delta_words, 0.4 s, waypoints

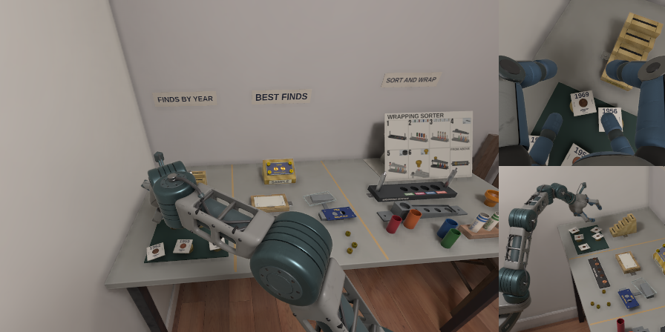R -248 460 523, -32 72 62, 87 48 -10, 84, tips 0 -52 158, 51 0 158, 0 51 158, -51 0 158. Base. Camera 1398, 0 55 84, 100 0 0

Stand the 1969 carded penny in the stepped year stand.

R left 16 down 55 away 32 tipnear 2 ccw 11 open 2t500499500i501500500m500501500r499500500 B500500500
